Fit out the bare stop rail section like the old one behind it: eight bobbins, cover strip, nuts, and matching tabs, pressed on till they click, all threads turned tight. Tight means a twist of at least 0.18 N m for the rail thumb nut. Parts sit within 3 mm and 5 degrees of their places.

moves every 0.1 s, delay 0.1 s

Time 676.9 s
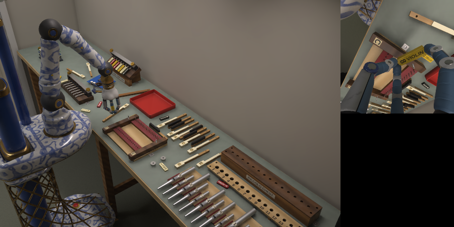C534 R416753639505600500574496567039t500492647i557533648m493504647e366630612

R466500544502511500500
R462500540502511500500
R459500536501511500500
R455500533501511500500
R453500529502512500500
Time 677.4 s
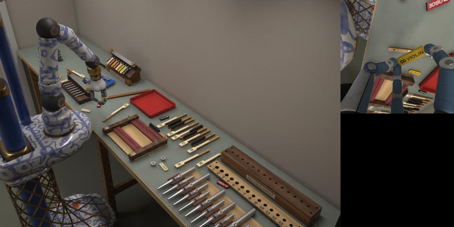C534 R396753661506600500587495550039t500492647i557533648m493504647e361630616

R451499524502514500500
R449499522502514501500
R453500528502514501500
R459501536502514500500
R463501542501514500500
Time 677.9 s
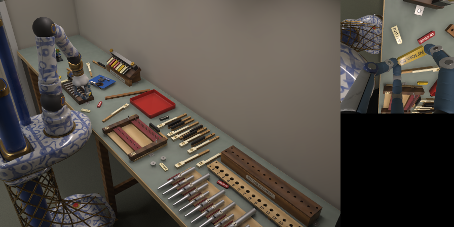C534 R370753676508600501596492525039t500492647i557533648m493504647e356631620

R464500543501514501500
R464500544502513501500
R465500543502513500500e484512530
R465500543502513500500
R464500544502514500500
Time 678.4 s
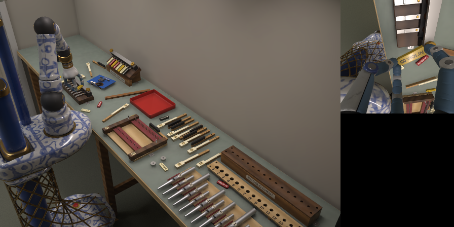C534 R351753700508600501600492500039t500492647i557533648m493504647e351636637

R466501542502513500500
R466502541502513500500
R468503539503512500500
R471505536503511500500
R473508533502510500500
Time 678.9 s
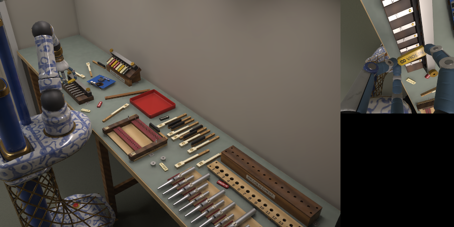C534 R332754722510600501596491475039t500492647i557533648m493504647e341647653

R476512530502509500500
R481517524502508500500
R486520517501505500500
R493521509501503500500
R499519503
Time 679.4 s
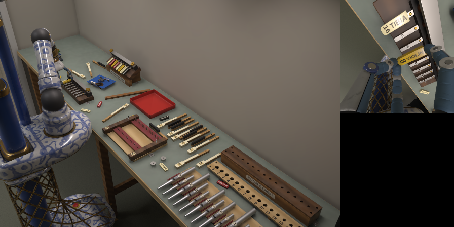C534 R322763736511599501592491462039t500492647i557533648m493504647e332660665

R500511500
hold
hold
hold
R501500500
R501501501
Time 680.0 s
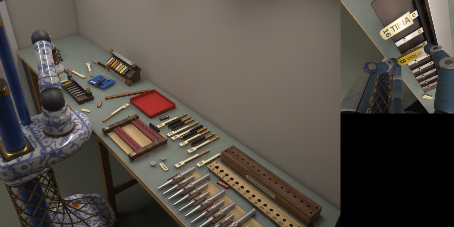C534 R322767736510599502592491461039t500492647i557533648m493504647e331663667

R500502501500501500500
R500504500
R500504500
R500504500
R500503500
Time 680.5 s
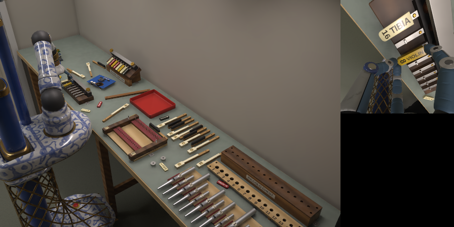C534 R322769736510599502591491460039t500492647i557533648m493504647e331664667

hold
hold
hold
Rt500493499i503502500m494503500
Ri504503500
Rt500493499i505503500
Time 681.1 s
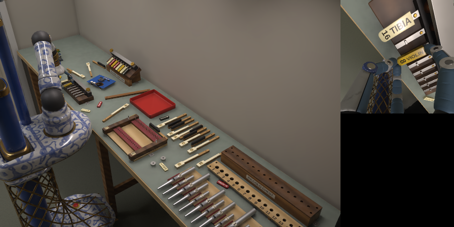C534 R322769736510599502591491460043t500489646i558533648m491505646e331664668

Rt500491499i503501499m494504499
Rt500494501i500500499m495503500
Rt500497501
Ri499499499m498501501
Ri499500499
hold
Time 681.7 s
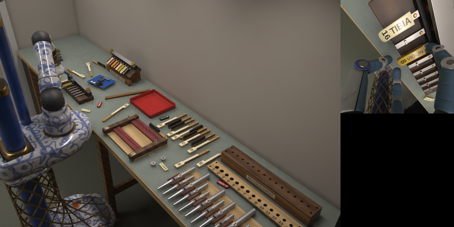C534 R322769736510599502591491460056t500481646i560534647m483509647e331664668

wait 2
R500489499
R502478498
R508473492
R514474485
R521479477
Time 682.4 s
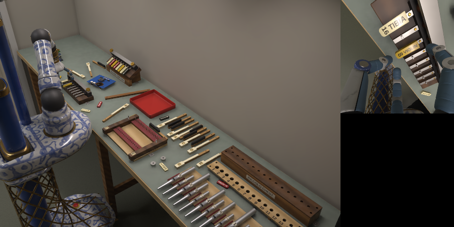C534 R323762735510599502591491460056t500481646i560535647m483509647e333659664

R528485471499501501500
R532490467
R533494465
R535496463500501500500
R537498461
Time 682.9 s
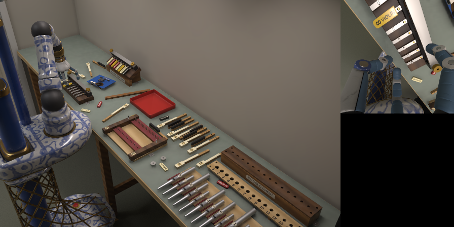C534 R338754719509600502591493459056t500481646i560535647m483509647e341645651

R537499461499501501500
R536500461
R537500461499501500500
R537499461499501500500
R537499460
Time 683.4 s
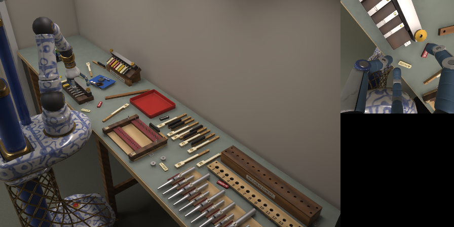C534 R358754697508600502591494458056t500481646i560535647m483509647e350636636

R537500461499501500500
R538500461
R538500462499501501500
R540500465
R542500468499501500500
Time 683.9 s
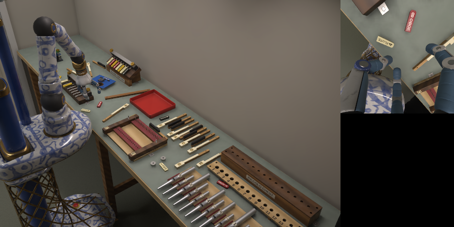C534 R378754675506600502590495457056t500481646i560535647m483509647e357631621

R544500471
R546499472499501500500
R544499469
R542500466499501500500
R538500462
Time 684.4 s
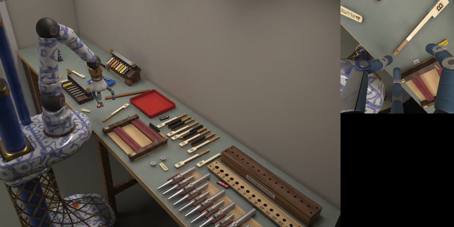C534 R401754657505600502589497455056t500481646i560535647m483509647e361630616

R535500460
R531500457499501500500
R528500454
R528500454499501500500
R529500455
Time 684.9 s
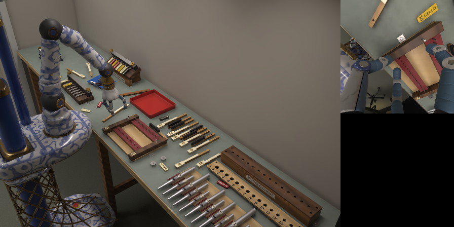C534 R419754633504600502589498454056t500481646i560535647m483509647e366630613

R533500457499501500500
R536500459
R538500460499501500500
R538500460499501500500
R538500461499501500500
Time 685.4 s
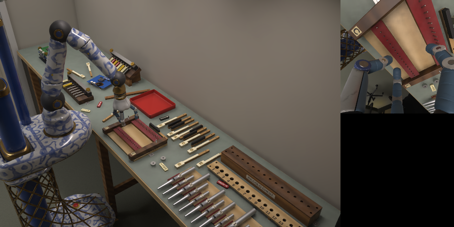C534 R436754610503600502588498453056t500481646i560535647m483509647e378633614

R538501462499501500500
R538501461499501500500
R537500461
R537500461499501500500
R537500461
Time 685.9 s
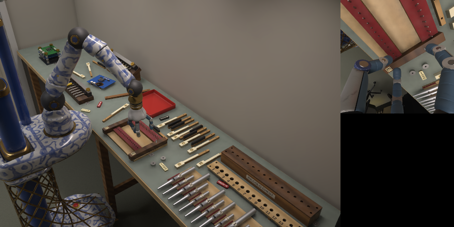C534 R457754588501600501587499451056t500481646i560535647m483509647e396641612

R536502462500501500500e533524488
R534503464500501500500
R533506466
R531510467
R526516472499501500500
